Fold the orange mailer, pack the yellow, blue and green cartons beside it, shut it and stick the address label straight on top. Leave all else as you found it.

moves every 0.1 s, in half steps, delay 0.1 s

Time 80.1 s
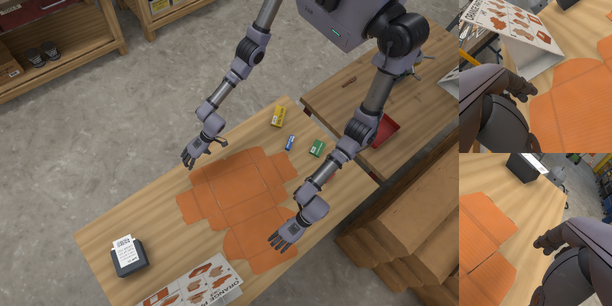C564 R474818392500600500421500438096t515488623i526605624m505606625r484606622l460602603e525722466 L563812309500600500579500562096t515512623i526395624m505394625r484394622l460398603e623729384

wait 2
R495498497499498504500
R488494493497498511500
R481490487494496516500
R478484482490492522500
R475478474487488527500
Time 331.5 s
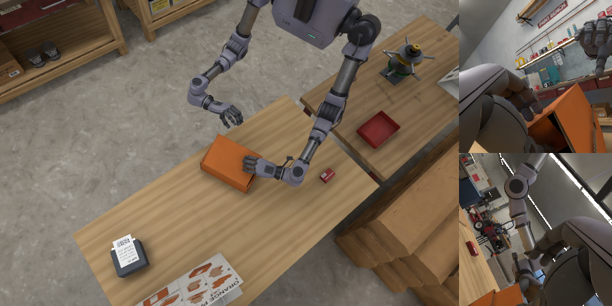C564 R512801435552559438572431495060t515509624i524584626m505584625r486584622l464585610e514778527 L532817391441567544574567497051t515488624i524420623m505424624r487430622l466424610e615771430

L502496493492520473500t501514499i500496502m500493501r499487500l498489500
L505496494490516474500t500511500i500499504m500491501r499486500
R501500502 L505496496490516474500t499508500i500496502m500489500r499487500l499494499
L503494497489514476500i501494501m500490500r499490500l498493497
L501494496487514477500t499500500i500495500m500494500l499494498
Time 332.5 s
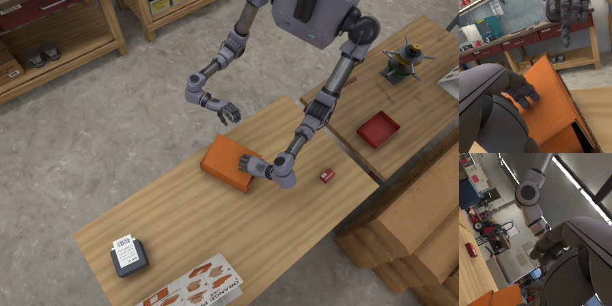C564 R511800435552558438572431495060t515509624i524584626m505584625r486584622l464585610e514778528 L536815388490592537590524464079t515501624i525405625m505407625r485409622l463409608e600765427

L506500498495506489500i500504500l500500501
L506500498495506491500t500498500
L503500497495506491500i500504501
L503500497496504493500m500502500
L504504501489504493500i500505501
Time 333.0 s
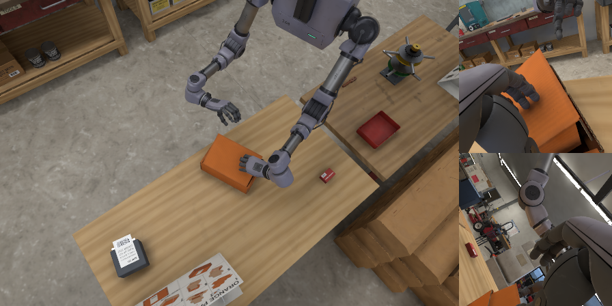C564 R511800435552558438572431495060t515509624i524584626m505584625r486584622l464585610e514778528 L537815387499594534590516459076t515498624i525407625m505408625r485409622l463410609e597764427

L504512505479508492500m500501500
L501518510472510492500
L501520510471508494500i500505500m500499500
L503518510474506495500
L502516508479504498500
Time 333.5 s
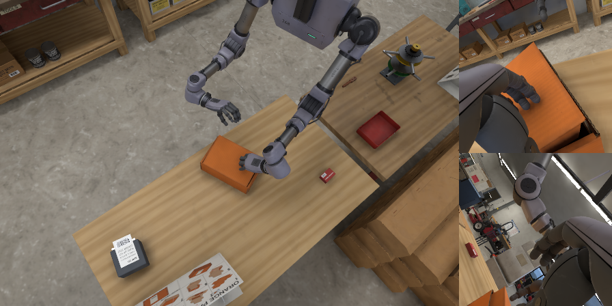C564 R511800435552558438572431495060t515509624i524584626m505584625r486584622l464585610e514778528 L538818388506599513588501452073t515498624i524410626m505409625r485409622l463410609e595767434

L502516508484502501500i500501500
L502516508484502501500
L504516507485502500500
L502512506487502500500i500499500
L501512504
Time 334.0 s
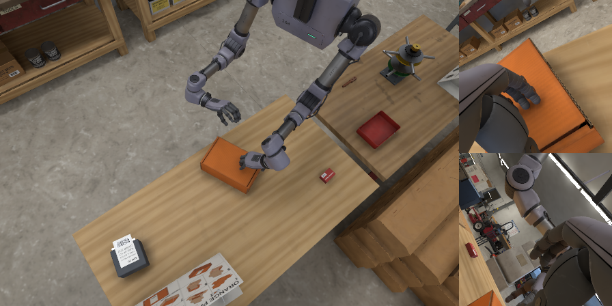C564 R512800435552558438572431495060t515509624i524584626m505584625r486584622l464585610e514778528 L538822389505600496587494451073t515498624i524411625m505408625r485409622l463410609e595771444

L501510502i500498500
L500508500500500500500i500498500m500500501
hold
hold
hold
Lm500498501
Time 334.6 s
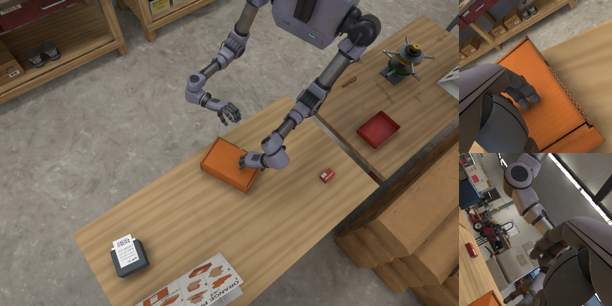C564 R512800435552558438572431495060t515509624i524584626m505584625r486584622l464585610e514778528 L538823389504600496587494450074t515498624i525409625m505410625r485409622l463410609e595771445

L502498499
L502482499
L504466499
L507458496
L517454489
L532450482
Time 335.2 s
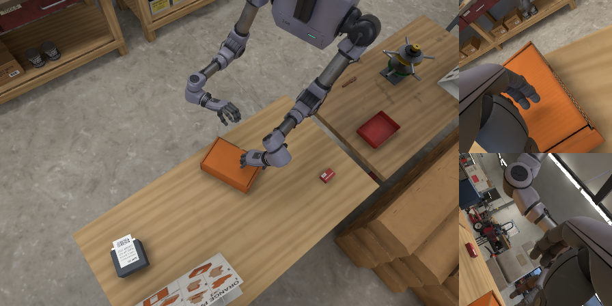C564 R511800435552558438572431495060t515509624i524584626m505584625r486584622l464585610e514778528 L540816388505600495587493451075t515498624i525409625m505408626r485409622l463410609e596771444

L541446477m500501500
L543444477
L534456480
L516482491
hold
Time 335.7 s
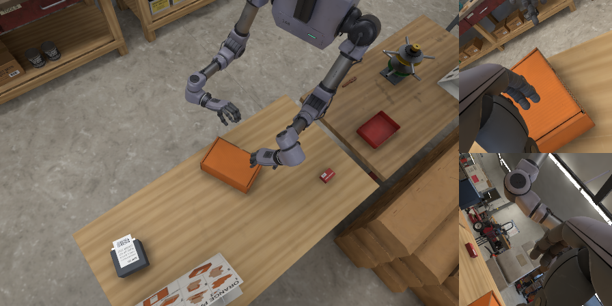C564 R512800435552558438572431495060t515509624i524584626m505584625r486584622l464585610e514778528 L549803383505600495587493451074t515498624i525409625m505409626r485409622l463410609e602772439

hold
hold
hold
hold
L498500499
hold
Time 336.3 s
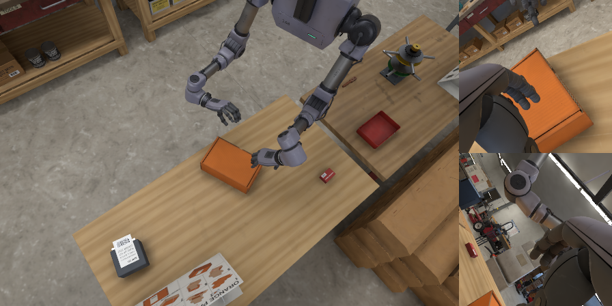C564 R512800435552558438572431495060t515509624i524584626m505584625r486584622l464585610e514778528 L549803383505600496587493451074t515498624i525409625m505409626r485409622l463410609e602772438

hold
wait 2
Rt500498501i500504501m500501501r500499500
Rt500491501i501511501m500507501r501484495l501496500
Rt500484500i502517500m500515501r503463478l506471493
Rt500482498i502516498m500519499r503460458l509453472
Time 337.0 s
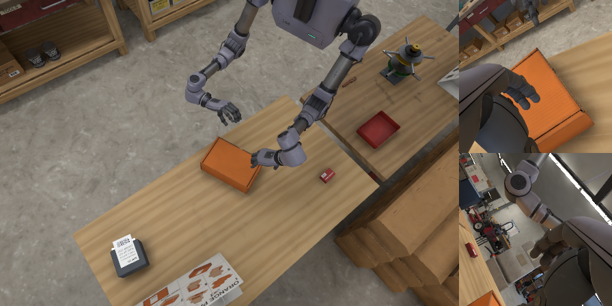C564 R512800435552558438572431495071t515504625i525591627m505588626r487575619l465582610e514778528 L549803383505600495587493451074t515498624i525409625m505409626r485409622l463410609e602771438

Ri501511498m500515499r501473451l507461455
Rl503481460
Rl500498476
Rm500501500r500500496l500500493
Rl500501496
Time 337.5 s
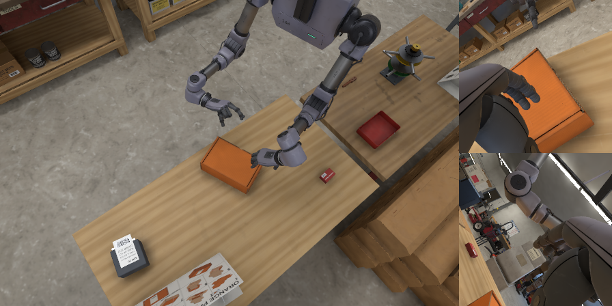C564 R512800435552558438572431495096t515489623i526605624m505606625r489540567l473537564e514778528 L549803383505600496587493451074t515498624i525409625m505409626r485409622l463410609e602771438

R485498505501504498500t500507501i499494501m500497500 L506498498
R449492519502516493500t500511501i499491501m500493500 L519494494499496502500
R417488531501526489500t500513501i499489501m500490500 L531490491
R408488536500528487500t500512500i499490500m500489500 L536488493501496502500
R406488534500528487500t500511500i499489500m500489500 L537486491501496502500
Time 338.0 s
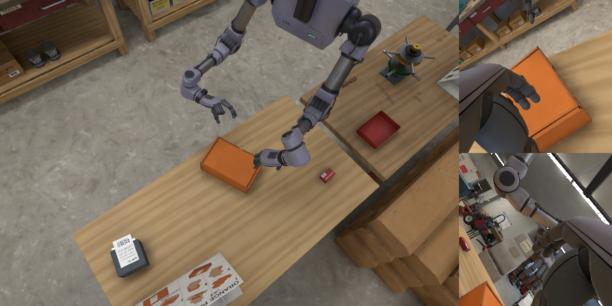C564 R501799439548557433568428487085t515499624i525597625m505600625r489540566l473538560e507776535 L553801382504600495588494452074t515498624i525409625m505409626r485409622l463410609e606772438

R408488534502528487500t500511500i499489500m500489500 L535486492499496502500
R406488534502530487500t500511500i499489500m500489500 L536484495499496502500
R408488534501530489500t500511500i499489500m500489500 L535484498
R408486534501530489500t500511500i499489500m500489500 L535482498500498500500
R411486531500528487500t500509500i499489500m500489500 L534482500
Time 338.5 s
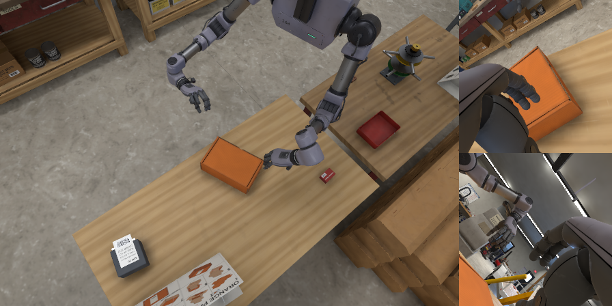C564 R472794449533553422551420468048t515517624i523578626m505581625r489540566l473538560e490766552 L564797380502600494589495455074t515498624i525409625m505409626r485409622l463410609e620774434

R410488533502528487500t500508500i500495500m500489500 L532482503
R408488534502528487500t500502500i499495500m500495500 L533480505
R408486534501530489500t500503500i500496500m500495500 L531480507
R411486531501530489500t501504499i500496499m500498499r500500499 L530480510
R409488531502530487500t500499500i500499500m500499500 L531480512500502500500
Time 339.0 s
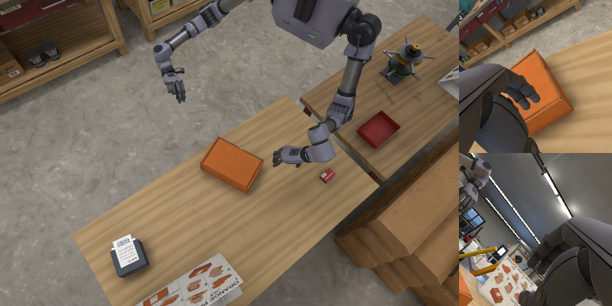C564 R449791457519551416533416456030t515524624i522569626m505570625r489540566l473538560e483758558 L571792381502600494590495456074t515498624i525409625m505409626r485409622l463410609e630773433

R409486531502528487500t500499500i500499500m500499500 L529480514502504499500
R409486531501528489500t501509498i500495499m500495499r500500499l500500498 L527480515501504498500
R407486530501530489500t500499500i500499500m500499500r500500501l500500499 L528480517501504498500
R411488531503530489500t500502500i500499500m500499500r500500501 L527480519501504498500
R411488531502528487500t499496501i500503501m500502501l500500501 L527480519501504498500
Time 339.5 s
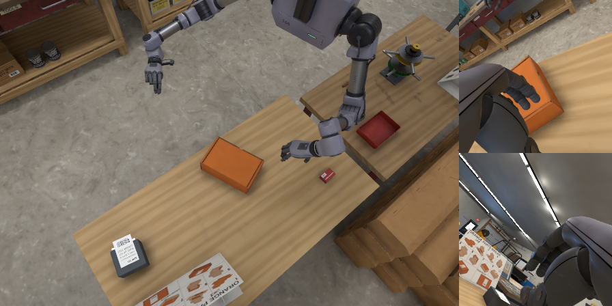C564 R420787467500552415507415448021t515529623i522565625m505566625r489540566l473538559e475750561 L580785386504600494588494453074t515498624i525409625m505409626r485409622l463410609e644770430

R423488527501524489500 L522484518503504497500
R458492513501514496500
hold
L500500500
R502502499
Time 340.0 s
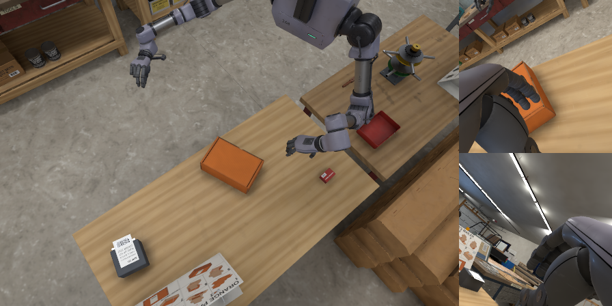C564 R407785471492553416495415447025t515527624i522567626m505567625r489540566l473538559e473748560 L584783389505600495587493451074t515498624i525409625m505409626r485409622l463410609e649768429

B501499501
B506496506
B515491515
B524486525
B533481533
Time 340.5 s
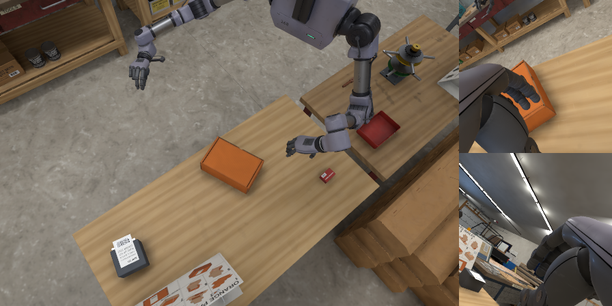C564 R404785464494553416496415447025t515527624i522567626m505567625r489540566l473538559e465748552 L583783387505600496588493453074t515498624i525409625m505409626r485409622l463410609e646768429

B540477540
B546474545
B551472551
B555470555
B557469557
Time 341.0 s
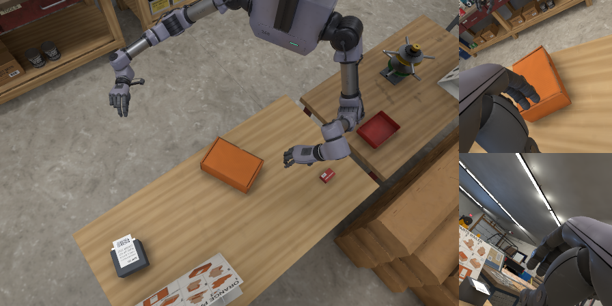C564 R391785426507553416505415447025t515527624i522567626m505567625r489540566l473538559e440748525 L580783376506600496594493467074t515498624i525409625m505409626r485409622l463410609e637768428

B558468558
B558469558
B555470555
B551472551
B547474548
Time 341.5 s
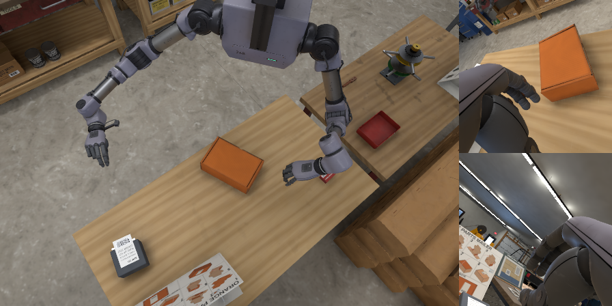C564 R383785367525553419516415449025t515527624i522567626m505567625r489540566l473538559e409748475 L577783360506600498599494489074t515498624i525409625m505409626r485409622l463410609e622768423

B541477541
B535480535
B526485527
B518489519
B508495509
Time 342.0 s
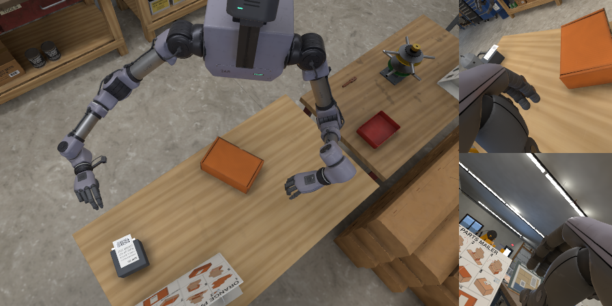C564 R385785325538553424524415453025t515527624i522567626m505567625r489540566l473538559e393748434 L578783348507600499600493504074t515498624i525409625m505409626r485409622l463410609e612768418

hold
hold
hold
hold
hold
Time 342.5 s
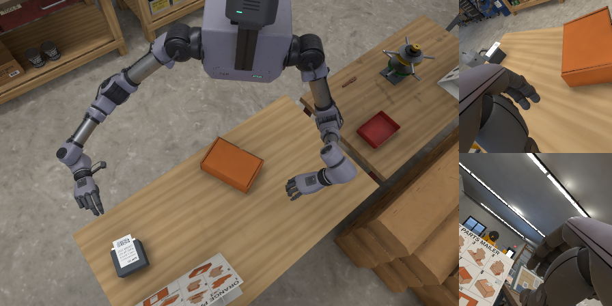C564 R386785323538553424524415453025t515527624i522567626m505567625r489540566l473538559e393748434 L579783348507600499600493505074t515498624i525409625m505409626r485409622l463410609e612768418

hold
hold
R500508500e500508500 L500508500e500508500
R500520500e500520500 L500520500e500520500
R500532500e500532500 L500532500e500532500
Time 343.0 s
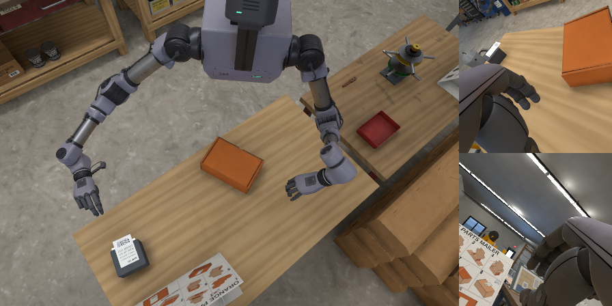C564 R385786323538553424524415453025t515527624i522567626m505567625r489540566l473538559e393750434 L579784348507600499600493505074t515498624i525409625m505409626r485409622l463410609e612771418

R500542500e501540498 L500542500e498540501
R500550500e505546494 L500550500e495544504
R500550500e505546494 L500550500e497544503
R500544500e502542499 L500544500e499542502
R500540500e500540500 L500540500e500540500
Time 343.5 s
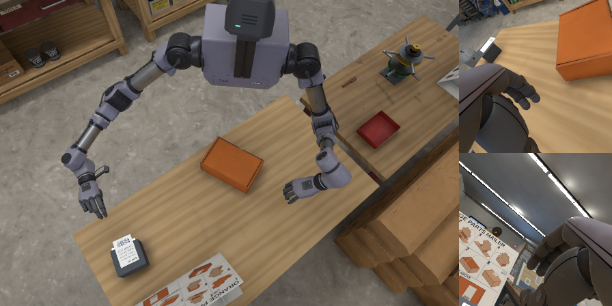C564 R385797323538553424524415453025t515527624i522567626m505567625r489540566l473538559e394759432 L579795348507600499600493505074t515498624i525409625m505409626r485409622l463410609e611780418

R500538500e499538502 L500538500e502540499
R500538500e499540502 L500538500e502540499
R500542500e500542500 L500542500e500542500
R500544500e500542500 L500542500e500542500
R500540500e500540500 L500540500e500540500
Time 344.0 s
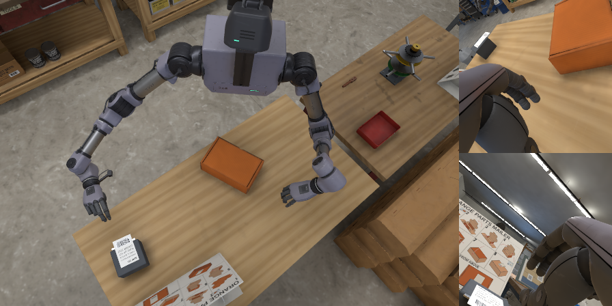C564 R386809323538553424524415453025t515527624i522567626m505567625r489540566l473538559e394770433 L579807348507600499600493505074t515498624i525409625m505409626r485409622l463410609e611791418

R500538500e500540500 L500540500e500540500
R500536500e498538501 L500538500e500538500
R500540500e500540500 L500538500e500540500
R500538500e499538502 L500536500e502538499
R500530500e495536506 L500530500e505536496
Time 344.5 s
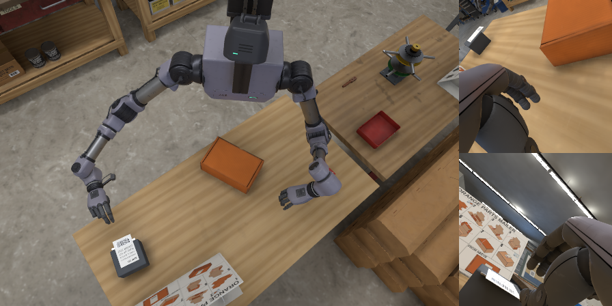C564 R386821323538553424524415453025t515527624i522567626m505567625r489540566l473538559e394784433 L579819348507600499600493505074t515498624i525409625m505409626r485409622l463410609e611804418

R498518501e494524508 L500518500e507526496
hold
hold
hold
hold
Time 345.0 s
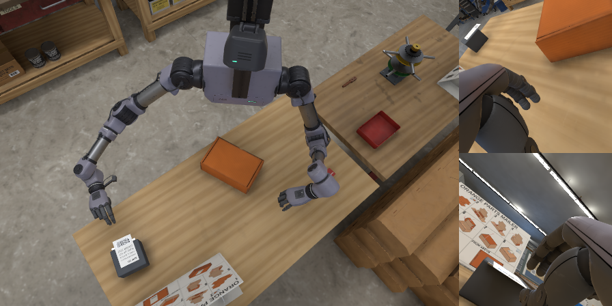C564 R385824323538553424524415453025t515527624i522567626m505567625r489540566l473538559e393787434 L579822348507600499600493505074t515498624i525409625m505409626r485409622l463410609e612807418

hold
R516516483
R531528466
R535524456
R523512460
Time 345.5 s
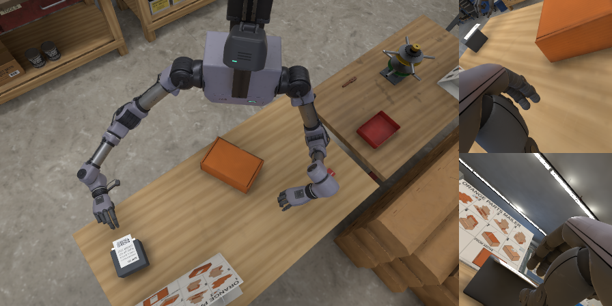C564 R391828317538553424524415453025t515527624i522567626m505567625r489540566l473538559e398790428 L579822348507600499600493505074t515498624i525409625m505409626r485409622l463410609e612808418

R510506476
R504502493
hold
hold
R504502486
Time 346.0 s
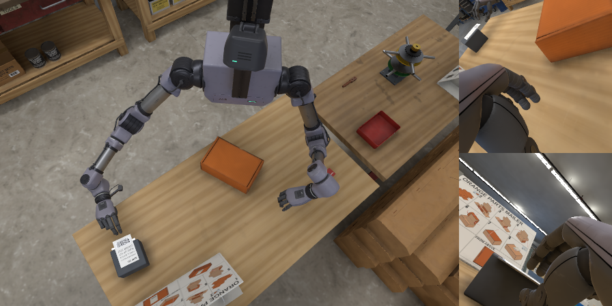C564 R392829314538553424524415453025t515527624i522567626m505567625r489540566l473538559e400791425 L579822348507600499600493505074t515498624i525409625m505409626r485409622l463410609e612808418

R510502472
R516502468
R515502473
R512502478
R511500480
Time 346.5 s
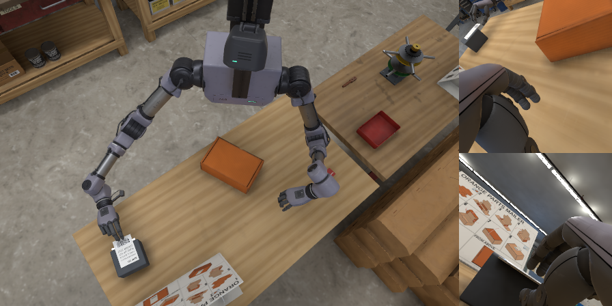C564 R395829307538553424524415453025t515527624i522567626m505567625r489540566l473538559e403792417 L579822348507600499600493505074t515498624i525409625m505409626r485409622l463410609e612808418

R511498480
R509500483
R505502490
hold
hold
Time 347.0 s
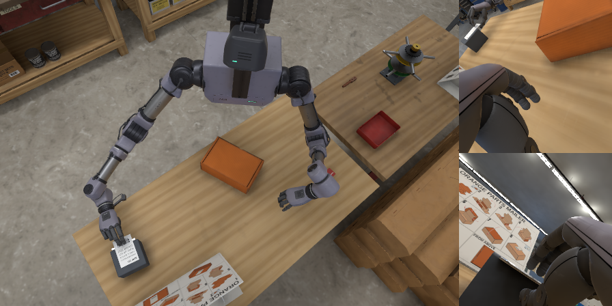C564 R397829303538553424524415453025t515527624i522567626m505567625r489540566l473538559e405792414 L579822348507600499600493505074t515498624i525409625m505409626r485409622l463410609e612808418

hold
Rt500502500i500497500m500498500
Rt500505500i499494500m500495500
Rm500495500
Rt500504500i499494500m500495500
Rt500504500i499494500m500495500
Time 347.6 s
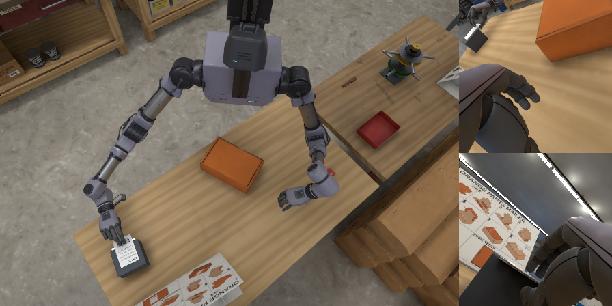C564 R397829303538553424524415453017t515530624i522562626m505563625r489540566l473538559e405792414 L579822348507600499600493505074t515498624i525409625m505409626r485409622l463410609e612808418

Rt500504500i499494500m500495500
Rt500504500i500498499m500494500
R500500500t500504500i500499499m500494500
Rt500504500m500499499
Rt500504500m500500499
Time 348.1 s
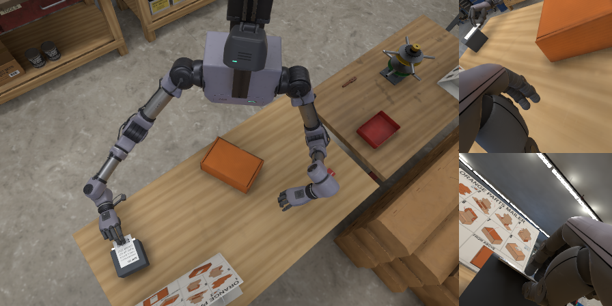C564 R397829303538553424524415453007t515536624i521557625m505557626r489540566l473538559e405792414 L579822348507600499600493505074t515498624i525409625m505409626r485409622l463410609e612807418

Rt500504500
Rt500504500
hold
Rt501505498i500497499m500496498r500500499l500500499
Rt501510496i499494498m500493497r500500497l500500497
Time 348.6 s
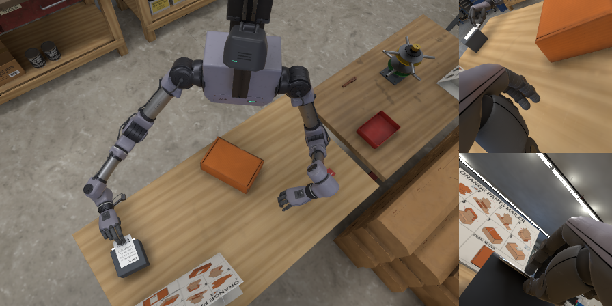C564 R397829304538553424524415453004t515540625i521558626m505559626r489540566l473538559e405792414 L579822348507600499600493505074t515498624i525409625m505409626r485409622l463410609e612808418

Rt502513495i499492497m500491496
Rt501511496i499492497r500500497
Rr500500497l500500498
Rl500500498
Rt501509497r500500497l500500498
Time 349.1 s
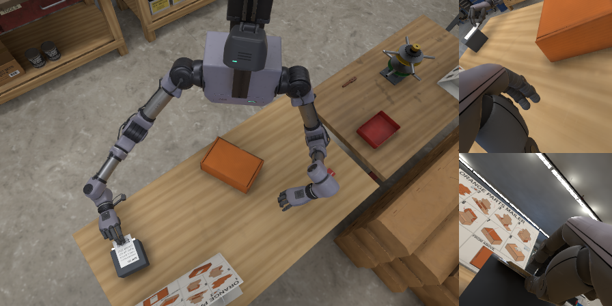C564 R397829303538553424524415453000t515543623i521557625m505557625r489540562l473538556e405792414 L579822348507600499600493505074t515498624i525409625m505409626r485409622l463410609e612808418

Rr500500497l500500498
R499504502t501508497l500501498
R494500508r500501497l500501498
R491494517l500501498
R487490525
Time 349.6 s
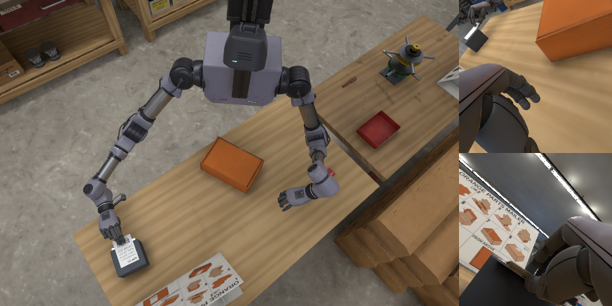C564 R397828303538553424524415453000t515543623i521556625m505556625r488541558l473539553e404792416 L579822348507600499600493505074t515498624i525409625m505409626r485409622l463410609e612808418

R485488527t501509497r500501499l500501499
R489484520l500501499
R493480517r500502499
R488468522502500501500i499493498
R483456532505500503500
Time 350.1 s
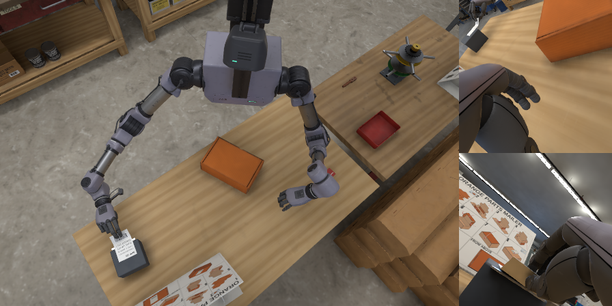C564 R394824310538553424524416452000t515544623i521555624m505554624r488543556l472540551e398790426 L579822348507600499600493505074t515498624i525409625m505409626r485409622l463410609e612807418

R480444537507500502500
R482438537507500504500
R483436534507500504500t502510496m500495498
R482436537507500504500
R482438537507500504500
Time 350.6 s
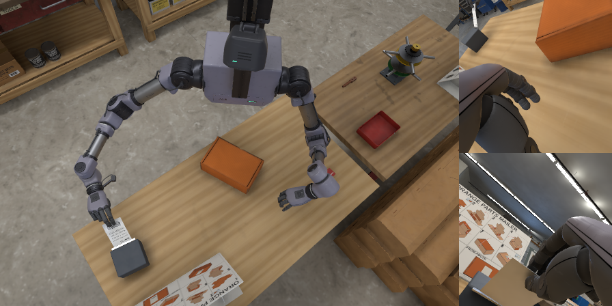C564 R389809319536560428527420447000t515543623i521555625m505554624r488543556l472540551e388780438 L579822348507600499600493505074t515498624i525409625m505409626r485409622l463410609e612807418

R483440534507498504500
R491462519505498503500
hold
R502500499
hold
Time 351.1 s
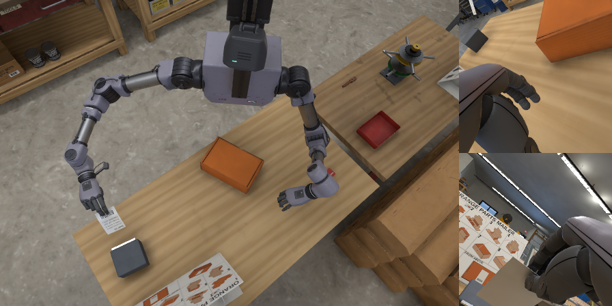C564 R386798326534564431529424443000t515543623i521555625m505554624r488543556l472540551e379762445 L579822348507600499600493505074t515498624i525409625m505409626r485409622l463410609e612808418

R498500501
Lt516491502i501491498m500496500r500499500
Lt545466495i503475492m500484499r499490499l499496498
Lt556440478i504463485m500460493r498475495l497488495
Lt538423459i504464480m500452485r496456483l495476485
